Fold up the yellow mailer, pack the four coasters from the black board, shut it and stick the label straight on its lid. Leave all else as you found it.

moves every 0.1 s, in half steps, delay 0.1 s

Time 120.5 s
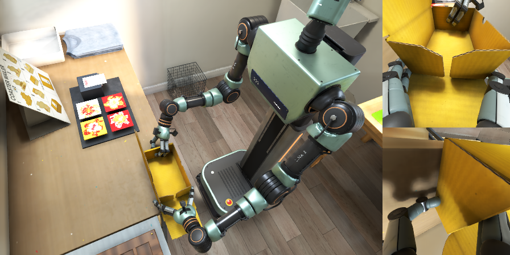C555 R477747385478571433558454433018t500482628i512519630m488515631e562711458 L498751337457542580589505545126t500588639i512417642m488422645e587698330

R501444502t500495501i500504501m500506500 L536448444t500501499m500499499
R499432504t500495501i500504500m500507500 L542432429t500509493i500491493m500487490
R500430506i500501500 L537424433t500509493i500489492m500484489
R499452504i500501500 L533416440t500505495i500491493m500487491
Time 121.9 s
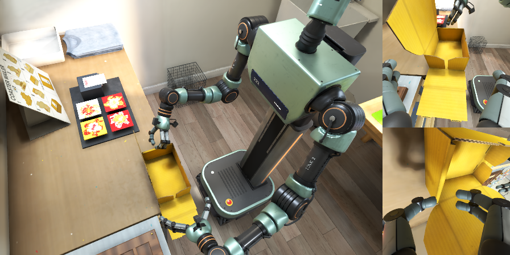C555 R476731386478570432558454433033t500475629i512524630m488524631e560711458 L509727318457542580589505545126t500594632i512406634m488406634e599696317

hold
R502500501
hold
Lt500499502i500501501m500501501
Lt500495505i500506504m500506504
Lt500488510i500513509m500512509
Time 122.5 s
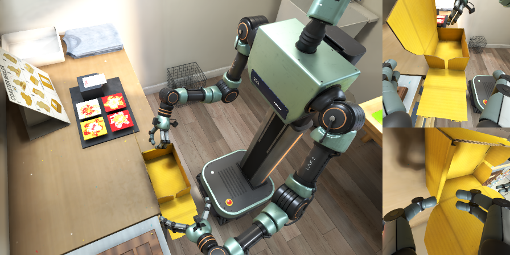C555 R476732386478570432558454433033t500475629i512524630m488524631e560711458 L509727318457542580589505545126t500593634i512408635m488408635e599696317

Lt500483511i500517511m500517511
Lt500485509i500514509m500515509
Li500509505
Lt500496502
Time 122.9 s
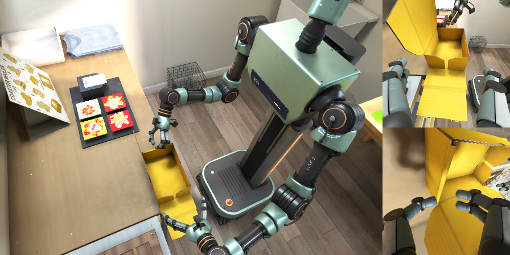C555 R476732386478570432558454433033t500475629i512524630m488524631e560711458 L509727318457542580589505545126t500576645i512424646m488424646e599696317

R501498502
hold
R508494500500508487500 L502502501491512505500t500498501i500502501m500502501
R519490494502522464500 L508508498475532514500t500497501i500503501m500503501
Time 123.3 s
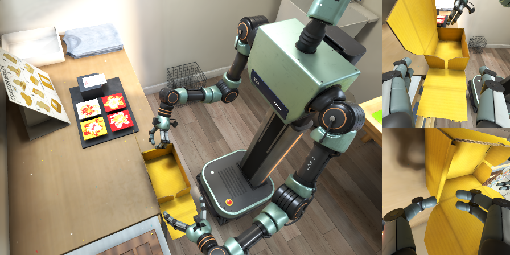C555 R478731386479572433552450431033t500475629i512524630m488524631e559711458 L510727318461544581592509539126t500574646i512426647m488427647e598696317

R528486490501534448500t500501500i500499500m500499500 L508510498461546522500t500496500i500506501m500505500
R531486491502538443500 L508512498457550525500t500497499i500505500
R531486491502538441500 L504514499455552526500t500497499i500504499m500503499
R531488491502538441500 L500514500455552524500t500497499i500503499m500503499
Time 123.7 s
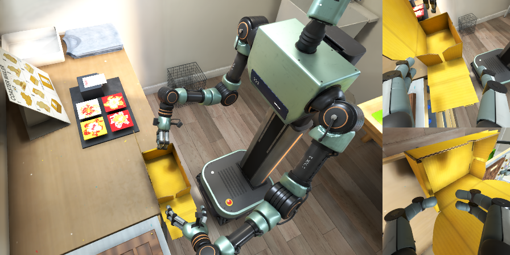C555 R483729384491578438514439422031t500475629i512523630m488524631e557709451 L511731316477561576595530504121t500570646i512432647m488432647e590693317

R533490490500538442500t500501500i500499500m500499500 L494514500455552524500t500496500i500504500m500504500
R533494490500538442500t500503499i500498499m500497499 L487514500455550524500t500497500i500504500m500504500
R532496489500538442500t500501500i500499500m500499500 L480514497457550523500t500497500i500505500m500504500
R534498488500538442500t500502499i500498499m500498499 L476514497457552523500t500497500i500504500m500504500
